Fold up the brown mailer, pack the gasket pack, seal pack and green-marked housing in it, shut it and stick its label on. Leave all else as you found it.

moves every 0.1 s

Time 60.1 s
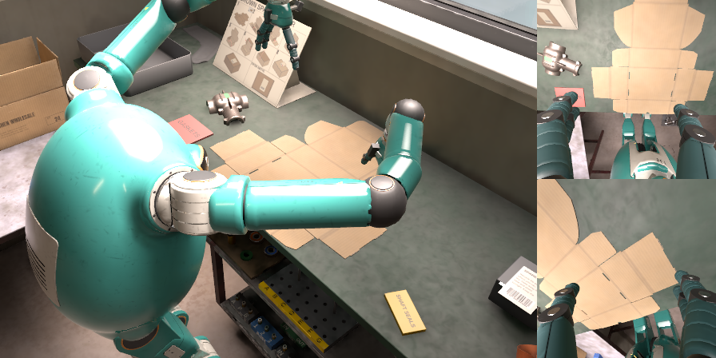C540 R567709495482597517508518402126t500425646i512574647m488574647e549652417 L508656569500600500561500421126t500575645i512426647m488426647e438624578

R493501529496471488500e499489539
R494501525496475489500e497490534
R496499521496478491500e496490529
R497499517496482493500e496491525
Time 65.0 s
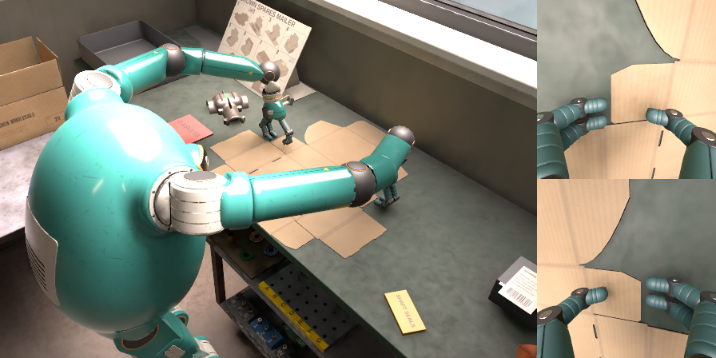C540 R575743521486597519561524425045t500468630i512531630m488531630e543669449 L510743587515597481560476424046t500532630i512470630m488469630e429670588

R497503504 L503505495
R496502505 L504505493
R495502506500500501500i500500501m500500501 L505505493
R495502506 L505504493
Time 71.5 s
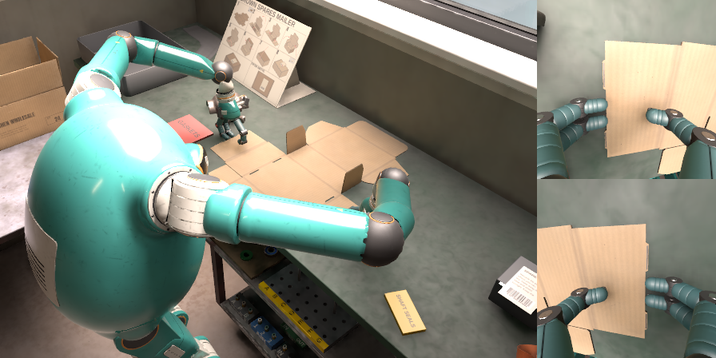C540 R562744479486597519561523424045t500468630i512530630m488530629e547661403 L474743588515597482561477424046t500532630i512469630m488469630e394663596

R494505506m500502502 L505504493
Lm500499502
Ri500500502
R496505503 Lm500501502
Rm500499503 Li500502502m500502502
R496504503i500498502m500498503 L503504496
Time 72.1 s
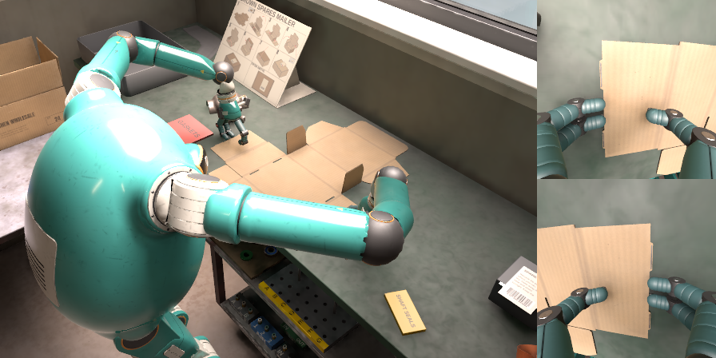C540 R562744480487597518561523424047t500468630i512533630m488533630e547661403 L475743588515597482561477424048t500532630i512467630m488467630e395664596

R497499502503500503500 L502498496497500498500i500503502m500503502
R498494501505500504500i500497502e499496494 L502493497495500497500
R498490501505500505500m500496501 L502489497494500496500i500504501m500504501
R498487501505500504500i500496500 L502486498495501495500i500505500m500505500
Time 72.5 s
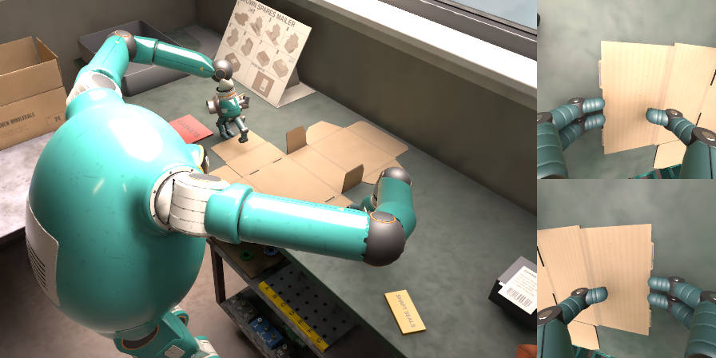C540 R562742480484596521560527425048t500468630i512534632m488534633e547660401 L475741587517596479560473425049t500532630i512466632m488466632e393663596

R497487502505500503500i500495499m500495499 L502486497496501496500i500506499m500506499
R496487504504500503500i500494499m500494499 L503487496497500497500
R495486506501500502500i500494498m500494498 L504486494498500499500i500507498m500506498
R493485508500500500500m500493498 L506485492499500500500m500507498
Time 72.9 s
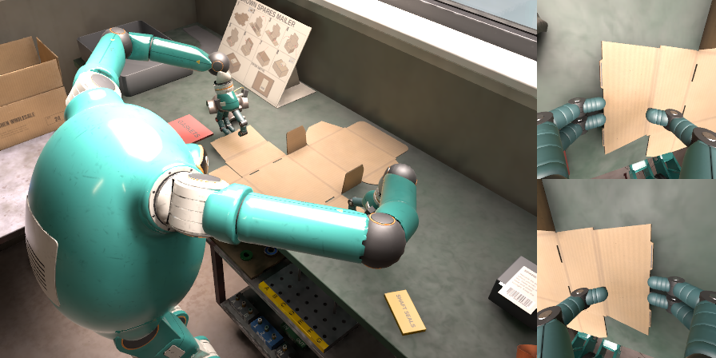C540 R561736480480595526559532426048t500468630i512534633m488534633e546658399 L475734587520595475559467426048t500532630i512467632m488467632e391661596

R491484510499499499500i500493497m500493497 L508484489501500501500i500507498m500507498
R489484512498499499500m500493497 L510484487502500502500i500507498m500507498
R487485515m500493498 L512486485501501501500i500507498m500507498
R487488515499500500500i500494498 L512488485500501500500i500506498m500506498
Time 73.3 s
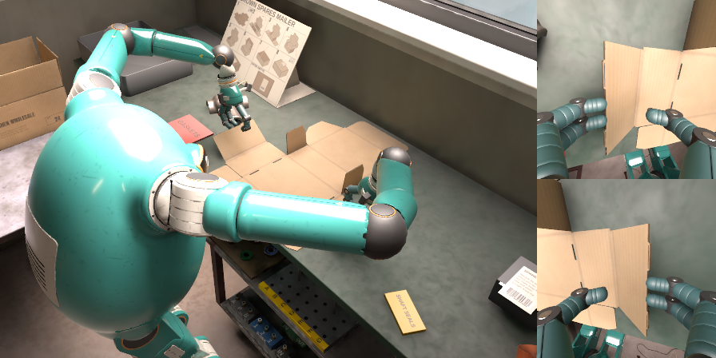C540 R559728484482596523560529425045t500468630i512531630m488531630e547655401 L478727583518596478560471425046t500532630i512469630m488469630e394658596

R489493512i500495499 L510493487e509496501
R493499507i500496500 L506498492
R501503497i500498501 L498502502m500502501
R508505488m500498502 L490505511i500501502
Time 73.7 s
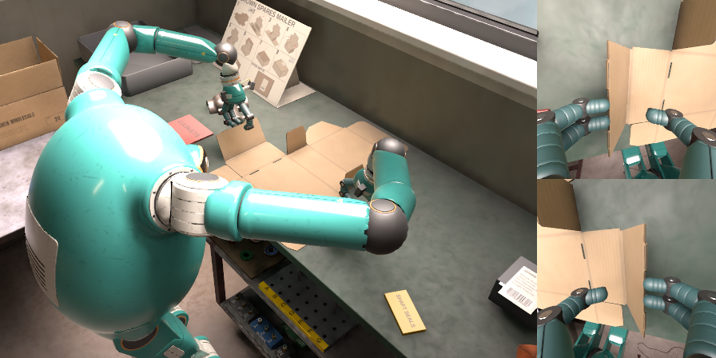C540 R557726486483596522560528425042t500468630i512528629m488528629e547654403 L480724581518596478560471425043t500532630i512472629m488473629e395656596

R512507483502500501500i500500501m500500501 L485506516498500499500m500500502
R509505480503500501500i500503501m500503501 L482505513498500498500i500497501m500497501
R493504477i500504501m500504501 L476504496499500499500i500496501m500496501
R476503476e491489477 L472503478
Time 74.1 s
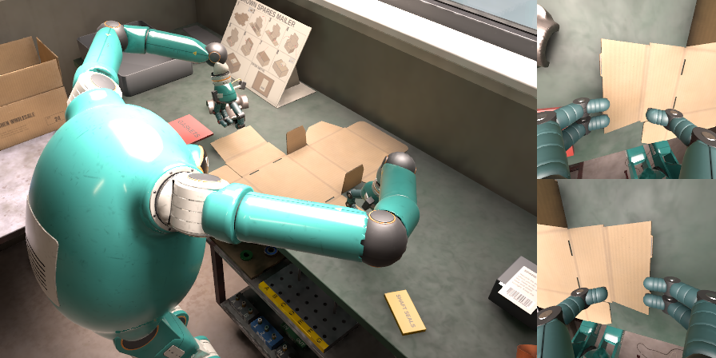C540 R559728477481595525560531426043t500468630i512529630m488529630e545654395 L472727585520595476559469426044t500532630i512471630m488471630e387656596

R463503483499500500500m500502500 L479503461501500501500
R456503491498500499500 L489504451503500503500i500499500
R452506496497500499500 L496506447503500503500
R452505499497500498500 L500508449503500503500
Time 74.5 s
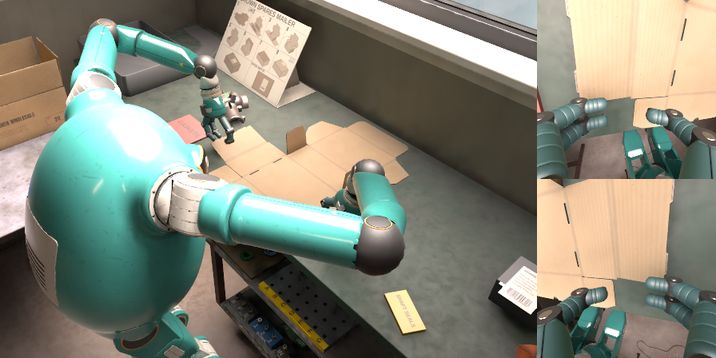C540 R541730472483596523560528425045t500468630i512531631m488531631e542650389 L465729565517596479560473425046t500532630i512469631m488470631e385654596

R452505500497500498500 L503519460502500502500
R455508500498500498500 L505527473501500501500
R466518504498500499500 L503520486
R479525508 L502507496
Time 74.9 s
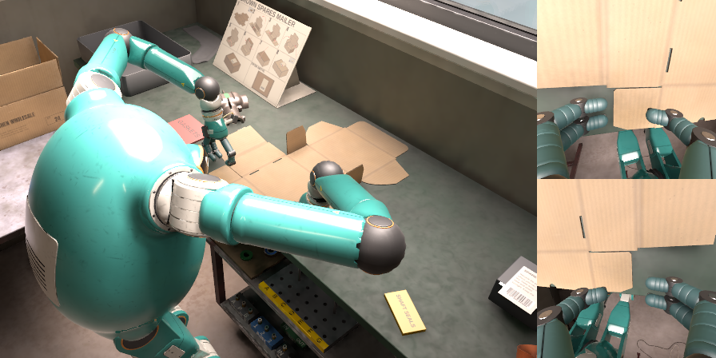C540 R524732473486597520561524425045t500468630i512531631m488531631e544653392 L467736553515597481560476424046t500532630i512469631m488470631e393662596

R490519505
hold
R500501500
hold
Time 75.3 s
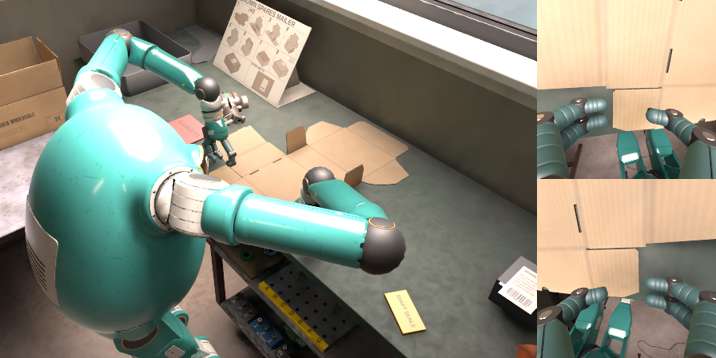C540 R520739474486597519561524424045t500468630i512531631m488531631e545657395 L467737553515597481560476424046t500532630i512469631m488470631e393662596

hold
L500500500
R499504500 L500503499
R498510500 L501509497e505503500
R498513500 L502514497e506505500
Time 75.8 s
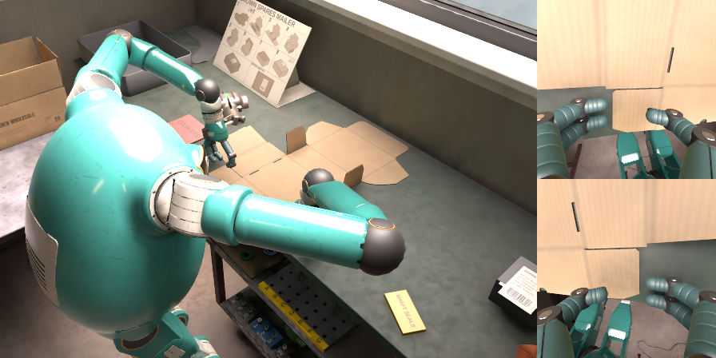C540 R519741475485597519561524424045t500468630i512531631m488531631e545658395 L467739552515597481560476424046t500532630i512469631m488469631e393663596

R499513501 L502513499
R499510502 L501510498
R497507502 L501507497
R496506504m500501501e502502506 L503504496
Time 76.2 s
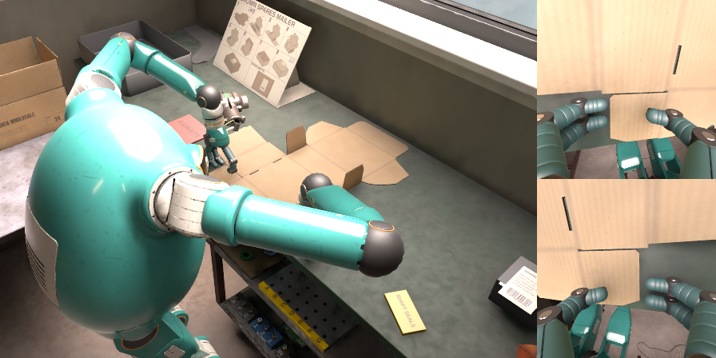C540 R519744475486597519561523424044t500468630i512530629m488530629e545661397 L468743551515597481560476424046t500532630i512470630m488470630e395665596

R495506505m500502502 L504504495
R495505506i500502502 L505504494i500499501m500499501
R494505506i500502503m500502503 L505503494
R495505505i500502503 L504503495i500499502m500499502
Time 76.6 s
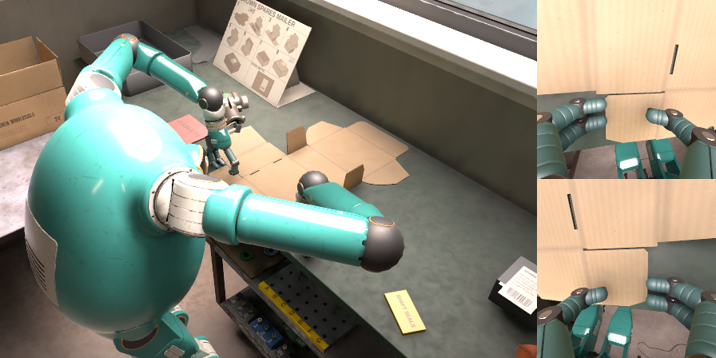C540 R518744477487598518561522424046t500468630i512532629m488532629e546661400 L469743550515597482561477424047t500532630i512468630m488468630e398666596

R495506504m500500503
R496506504m500499503 L503504496
Ri500499503m500499503 Li500502502
Ri500498503m500498504 Lm500502502
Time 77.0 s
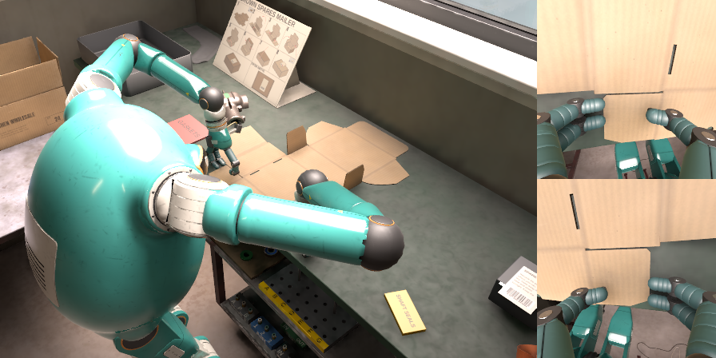C540 R518744477487598517561522424048t500468630i512533630m488533629e546661400 L469743549515597483561477424049t500532630i512467630m488467630e398666596

R497503502503500503500m500497504 L502501497497501498500i500503502m500503502
R498498501505499505500i500497503 L502495498495501497500i500504502
R498494501506499505500m500496503 L502491498494500496500m500504502
R498490501506500505500i500496501 L502488498495500495500i500505500m500505500
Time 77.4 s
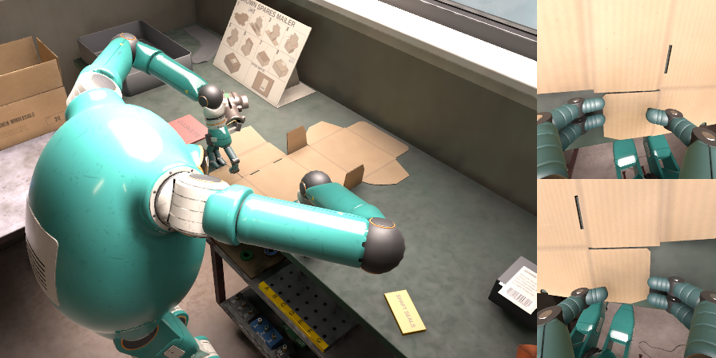C540 R518742477484597520561526425048t500468630i512534632m488533632e546660397 L469741549516596479560474425049t500532630i512466632m488466632e396665596

R498488502506500504500i500495500m500495500 L501487497495500496500i500506499m500506499
R497487503504500503500i500494498m500494498 L502487496496500497500i500507499m500507499
R496487504i500493498m500493498 L503487495i500507498m500507498
R495487506i500493497m500492497 L505487494i500508498
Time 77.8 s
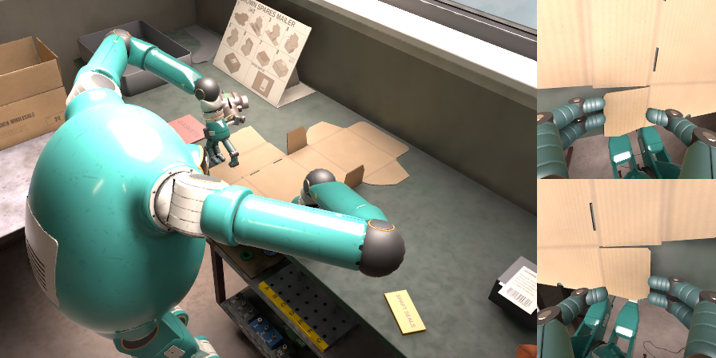C540 R517737477480595525559532426048t500468630i512534633m488534633e545657394 L470735549521594474559467426049t500532630i512466633m488466633e392662596

R493486509500500500500i500492497m500492497 L507486491501501501500i500508497m500508497
R490484512498499498500i500492497m500492497 L509485488502501502500
R487484515498499498500i500492497m500492497 L512484484502500501500
R484485518m500492497 L514485481i500507499
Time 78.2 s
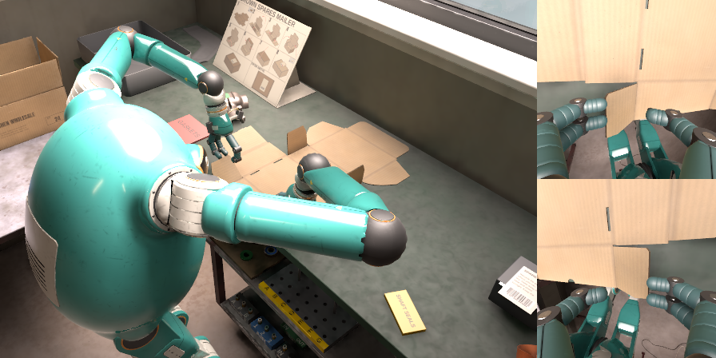C540 R515730480483596522560528425046t500468630i512531630m488532630e546655399 L472728546518596478560471425046t500532630i512469630m488469630e398660596

R481488522503500503500 L517488478497501498500
R479491524507500506500m500495500e503503516 L519491476493501496500i500504500
R478496525509499509500m500498502 L519495475490500493500i500501502
R479501524511499510500i500503504m500502504 L519500475489500491500i500498503m500497503
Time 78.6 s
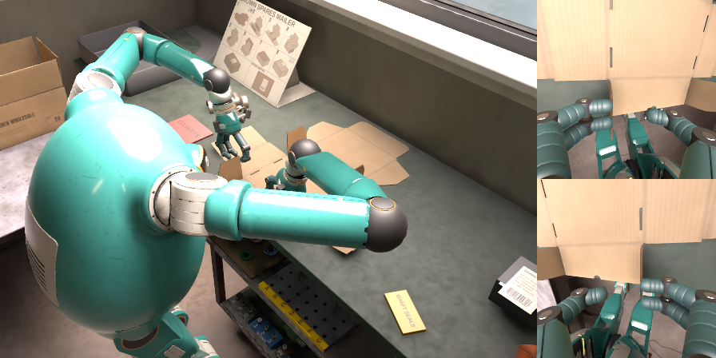C540 R507724490478593529559537428037t500468630i512523626m488523626e548655405 L480722536523593471558463427039t500532630i512476627m488477627e405661596

R481506523511500509500i500506505m500505505 L518505476489500491500i500495504m500495504e505515499
R482510521510501508500i500508505m500507505 L517511478490500493500i500493504m500493504e507517498
R483512520507500506500i500506502m500505502 L516512480493500495500i500494502m500495501
R485517518i500503500m500504501 L515516482497500497500
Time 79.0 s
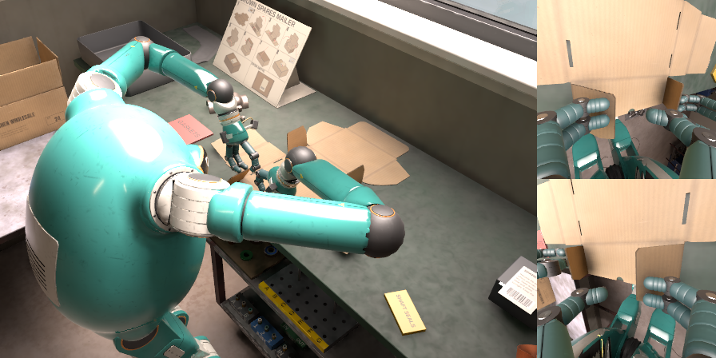C540 R499727500468585541554552434043t500468630i512530631m488529631e548663409 L487726526532585459553448433044t500532630i512471631m488471631e409668595

R488521516m500504500 L513521484i500496501
R490522513m500502499 L510523487i500497500
R492521510 L507522490
R495519507 L505519494
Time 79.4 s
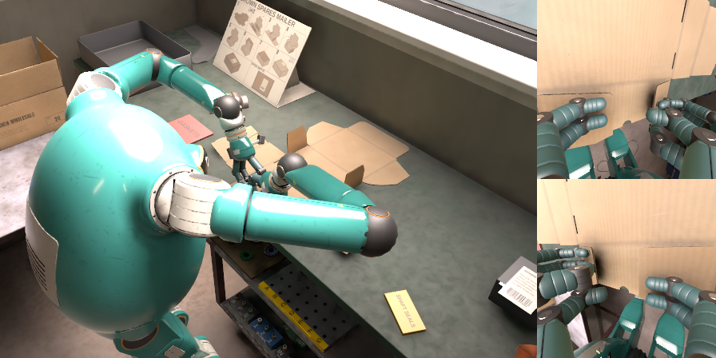C540 R494736505467585541554553434046t500468630i512531631m488532631e548671417 L492735520533585459553447433047t500532630i512467631m488469631e415676592

R499507501 L501506499
R504489495i500501500e501488494 L496488504i500501500
R508477489m500500501e502478484 L491476511
R514470483 L486470517
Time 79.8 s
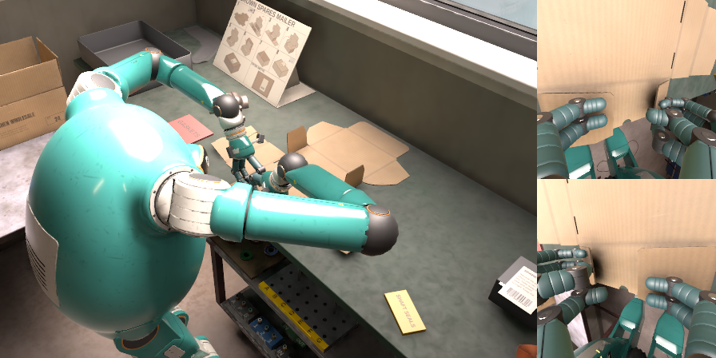C540 R496733504467585541554553434046t500468630i512531630m488532630e548668415 L491731522533585459553447433047t500532630i512468631m488469631e413673593

R512477483 L487478515
L494489508i500501500
R501499499 L499498502
hold
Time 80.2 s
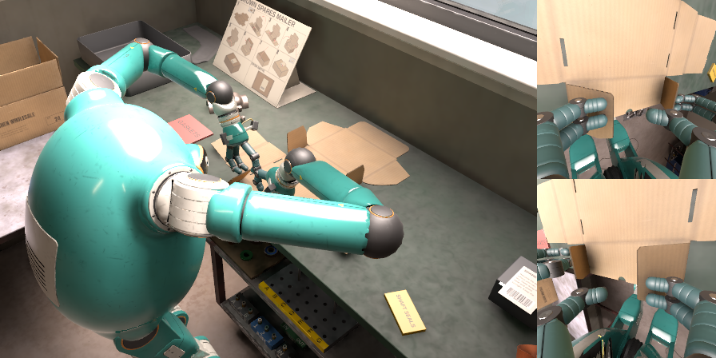C540 R499727499467585541554553434046t500468630i512531631m488531631e548663408 L487725526533585459553447433046t500532630i512469631m488469631e408668595

R500500500
R501497494499500499500 L499496508502500502500t500504506i500491511m500491511
R503491484496500496500 L499487522505500505500t500509512i500490513m500489513
R502489478493500496500 L506485530510500506500t500508511
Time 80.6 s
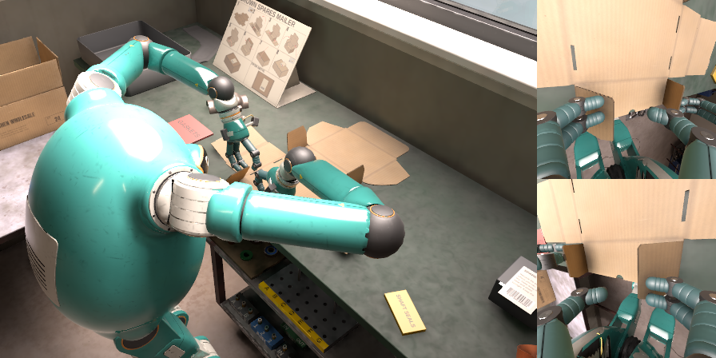C540 R500725496469587539555550433046t500468630i512531631m488531631e548660407 L487723531530587462554451432058t500537636i512461640m488461640e407665595

R499490478491500498500 L517490529515500507500t500505507i500497504
R494496481488499503500 L528501521518499507500e542488492
R486503486485499509500 L536512511519499507500e555494484
R482510490485499512500 L538524501519499509500e563502476
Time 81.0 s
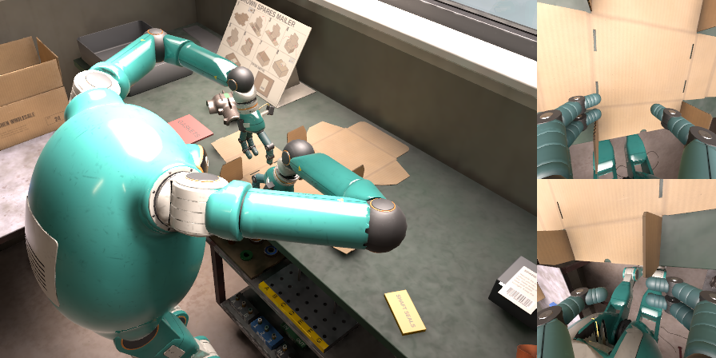C540 R496723488465591524553540425046t500468630i512531631m488531631e548657407 L497723541521597484559475423066t500542643i512458644m488458644e423660592

R484513494487499512500 L536532492519498510500t500501500
R488518496490500509500 L529535488516498509500
R495521498495500504500 L521531489512498506500
R500520501 L512525493508499503500t500501500
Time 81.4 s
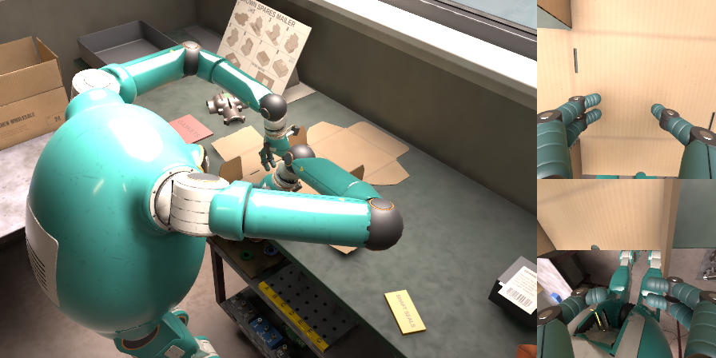C540 R491731485454588511549535420046t500468630i512531631m488531631e549663413 L510736537508599507562501422067t500542643i512458644m488458644e446665578

R503513504 L504520497
R504507504500500500500 L501514499
hold
Lt500503501
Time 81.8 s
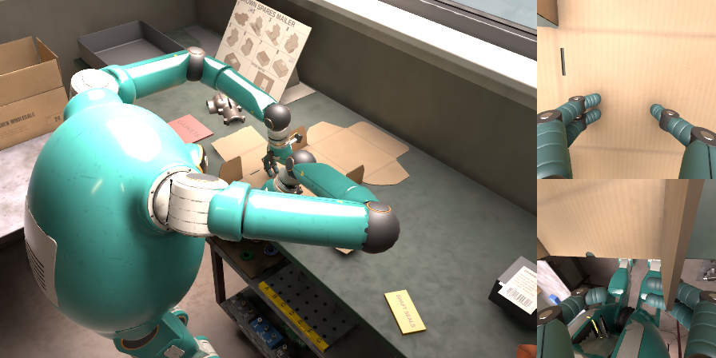C540 R492734486453588510549535420046t500468630i512531631m488531631e548666414 L511740536509599510562502422066t500541642i512458644m488458643e449667576

hold
Lt500504502
Lt500505502m500501501
hold
R502499502 Lt500506502
Lm500501501
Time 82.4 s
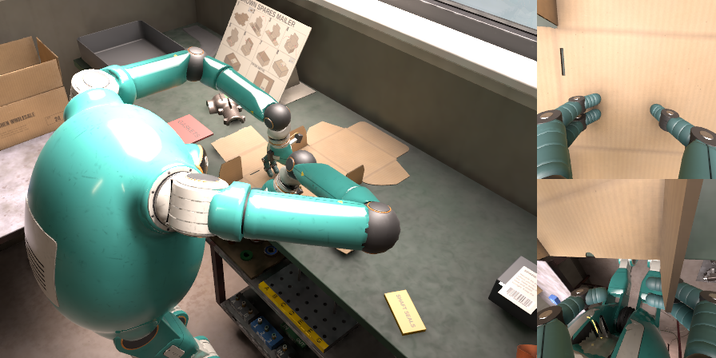C540 R492734487454588510549535420046t500468630i512531631m488531631e548666414 L511740536509599509562502422066t500541642i512458644m488457643e449667576

Lt500507502
L499511501m500501501
Lt500508501
Lm500501501
R503500502
R505499503 Lt500508501
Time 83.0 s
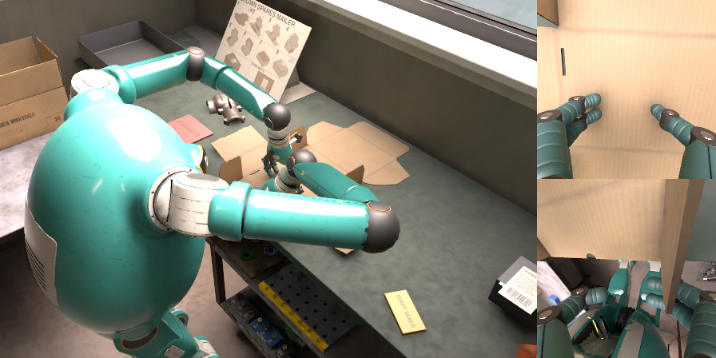C540 R493734487454588510549535420046t500468630i512531631m488531631e548666414 L511740537509599509562502422066t500542642i512458644m488458644e448667576

R506497504 Lt500509501
R506495504501500499500
R507490506502500497500e502488500 Lt500509502
R509484507504500496500
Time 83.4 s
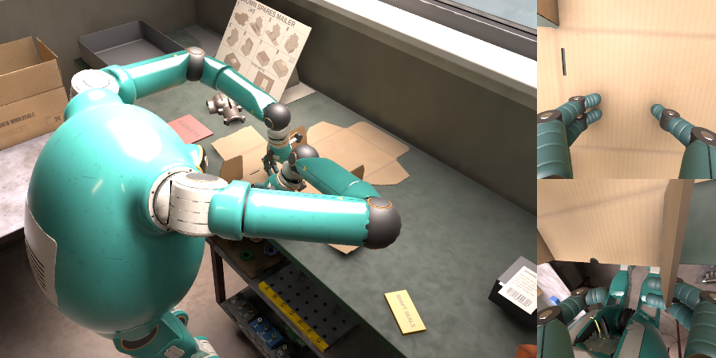C540 R495731489456589512550536421046t500468630i512531631m488531631e549663415 L511740537509599509562502422066t500542642i512458644m488459644e449667576

R513480510505500495500
R518478514505500494500 Lm500500501
R522479518506500493500
R525483520506500492500i500499500 Lt500506501m500499501
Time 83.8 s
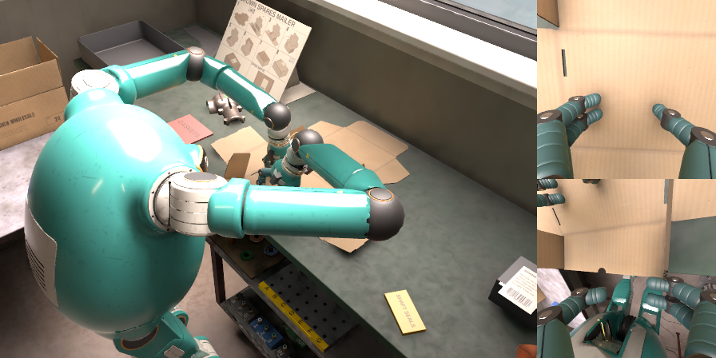C540 R502722495464591520553537424046t500468630i512531631m488531631e549657414 L512740537509599509563502422068t500544643i512458644m488460644e449667576

R528488522506499492500i500499500 Lt500505501m500498501
R529493523506499492500
R528499523507499492500 Lt500504500
R526504522506500493500 Lm500497501
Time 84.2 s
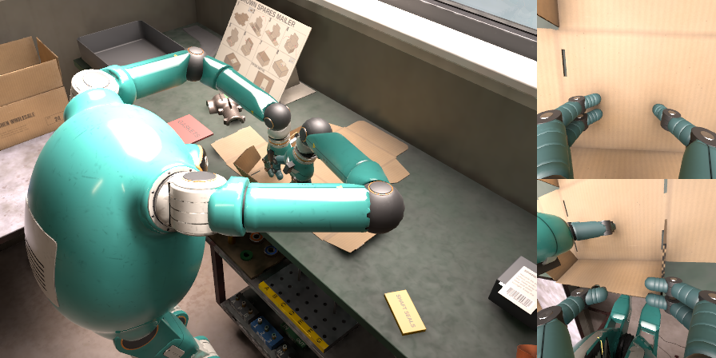C540 R514719504475593527558537427045t500468630i512530630m488531631e549655417 L512740537509599510563502422068t500544643i512458644m488459644e449667576

R524508519505500495500 Lt500503500
R521508517504499497500 Lt500503501
R521500517502500498500i500502501e500499509 Lm500497501
R523493520502500499500e500496512 L497511500t500502501m500496501
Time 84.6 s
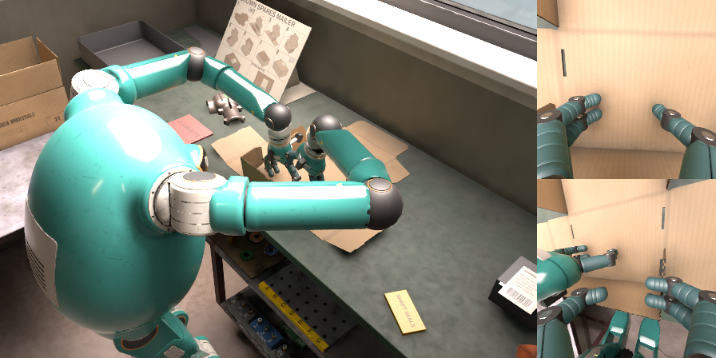C540 R523720511480593531559537428045t500468630i512531631m488530630e549656420 L512740537509599510563502422068t500544642i512458644m488459644e449667576

R529493525502500498500
R535498528502500498500 Lt500502501
R538500531503500497500
R539500533504500496500 Lt500501501
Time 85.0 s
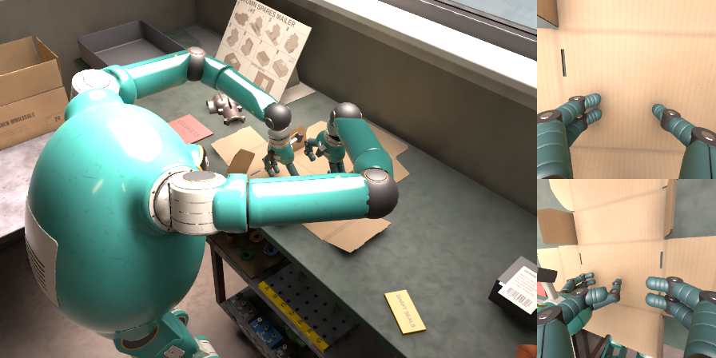C540 R538719523483592534561537430045t500468630i512531631m488531631e549657428 L512740537509599510563502422068t500543642i512458644m488459644e449667576

R539501533504500496500
R539501532503500496500 Lm500496501
R539502532503500496500 Lt500501501
R539502533504500496500 Lm500496502
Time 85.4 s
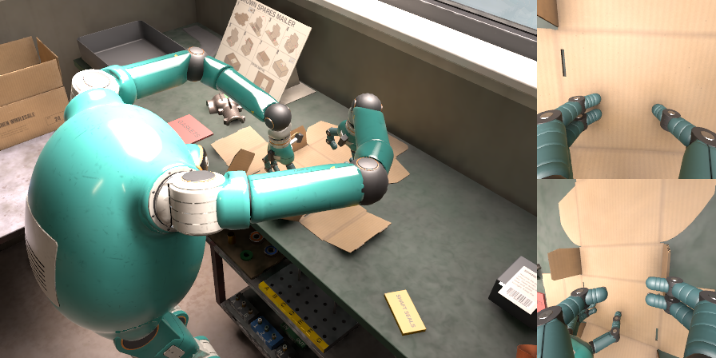C540 R555719537488592538563537432045t500468630i512531631m488531631e547660440 L512740537509599510563502422068t500543643i512458644m488458644e449667576

R538503532504501496500 Lt500500501
R535506530503501497500 Lm500495502
R527516523502500497500
R518526515 Lt500500501
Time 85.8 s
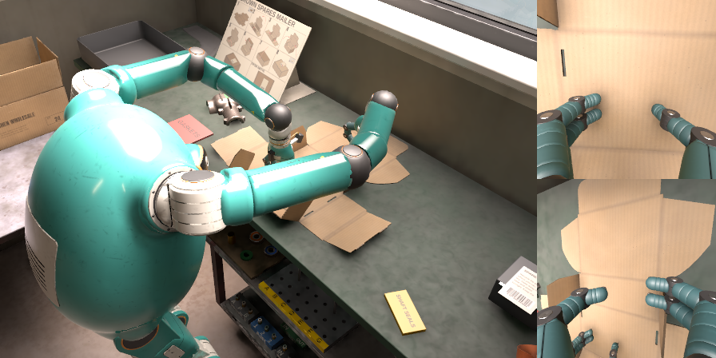C540 R568724547491591541565537433045t500468630i512531631m488531631e541664456 L512740536509599510563502422067t500543643i512458644m488458644e449666576

R511532509 Lm500495501
R506530505
R499520500 Lt500500501
R494508495
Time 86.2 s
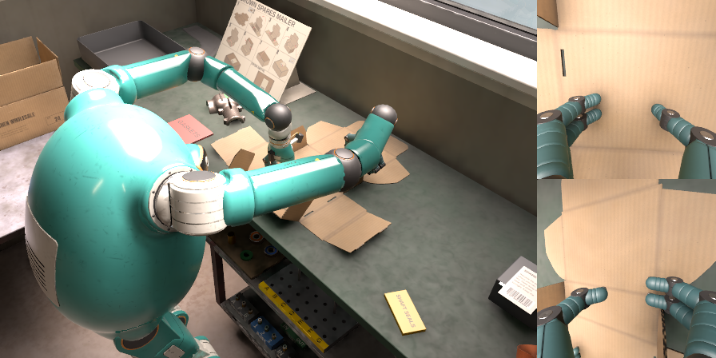C540 R569734548492591541565536433045t500468630i512531631m488531631e538670461 L512740536509599510563502422067t500543643i512458644m488458644e449667576

R493498494501501498500
R494491494502501497500
R492487494503500497500
R490484492504500496500 Lm500496500
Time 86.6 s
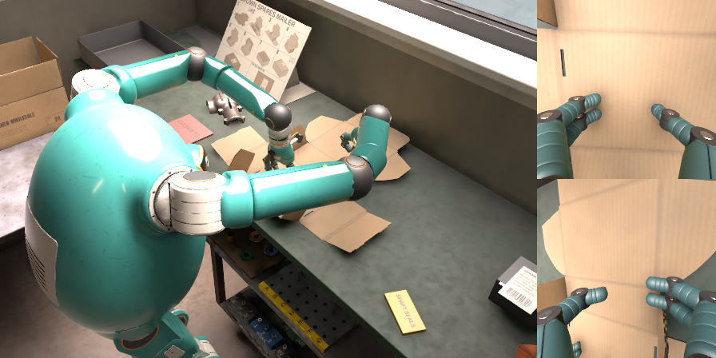C540 R566729546496589545566536434046t500468630i512531631m488532631e543668452 L512740536509599510563502422067t500542643i512458644m488458644e449667576

R487482489504500494500
R484482486505500494500m500499499e512483468
R480483484505500494500
R478486482505501494500
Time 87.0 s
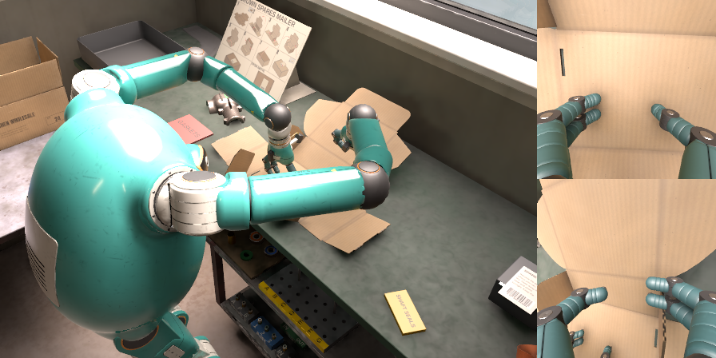C540 R560722541504586551570534437046t500468630i512531631m488531631e547661438 L512740536509599509562502422067t500542643i512458644m488457644e449667576

R476490481505501494500m500499499
R476494480505501494500
R476499480505501494500 Lm500497501
R477502481505501494500
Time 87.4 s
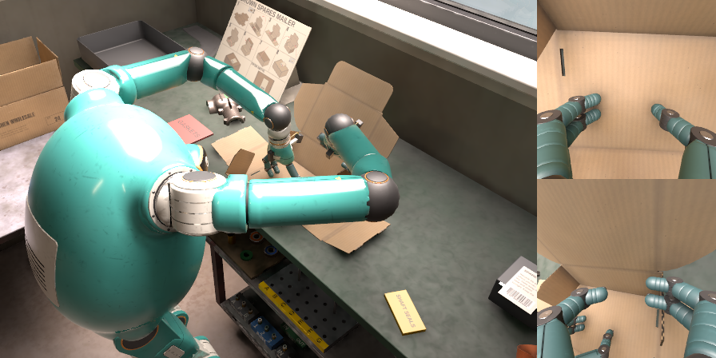C540 R551718533513580558573532440045t500468630i512531631m488530630e549658426 L512740536509599509562501422067t500542643i512458644m488457644e449667576

R479505482505500494500
R481508484505500495500
R484509487503501497500m500501501 Lt500499500
R489509490501501499500
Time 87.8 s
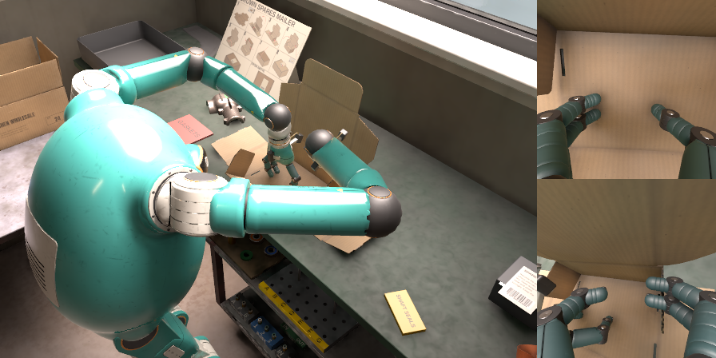C540 R542719527519575563576530442045t500468630i512531631m488530630e549660419 L512740536509599509562502422067t500542643i512458644m488457644e449667576

R495509495
R499510499m500502502 Lm500498502
hold
hold
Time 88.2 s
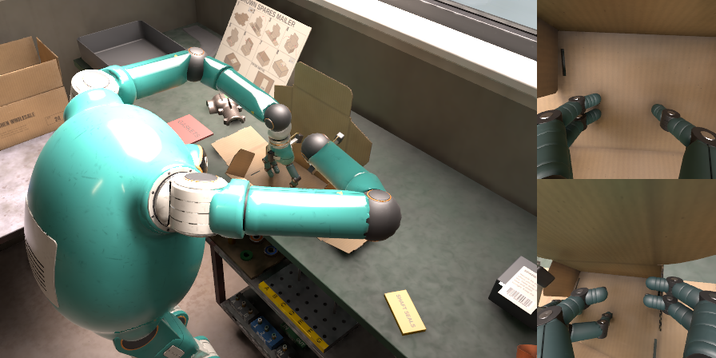C540 R540720525520575563576529442044t500468630i512531631m488528629e549662418 L512740536509599510562502422068t500543642i512458644m488458644e449667576

Rm500505503 Lt500499501
Rm500506503
L497509502t500497498i500504494m500503495
R503507501501500501500m500507503 L499500501t500492493i500511487m500511487
L499488501500500501500t500489488
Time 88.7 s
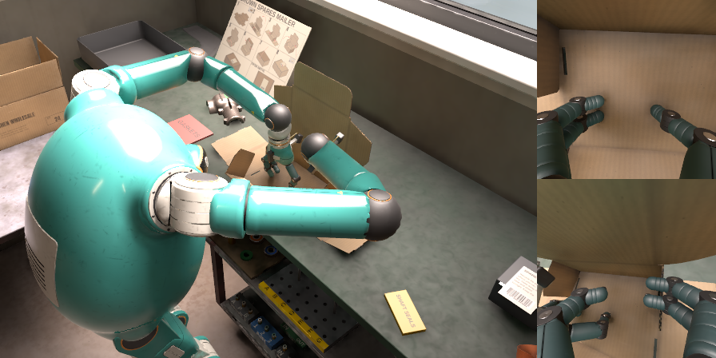C540 R540721525520575563576529442044t500468630i512531631m488528629e549662418 L511739536508599510562503422055t500538638i512466635m488466636e449667576

Rm500508504 L497471500497500499500t500484493i500505501m500506501
Rm500508504 L491463501493501497500t500482493i500510500m500510501
Rm500508504 L484459502490502494500t500506504i500500498m500501497
Rm500508504 L479459502488502493500t500509499i500499494m500498493
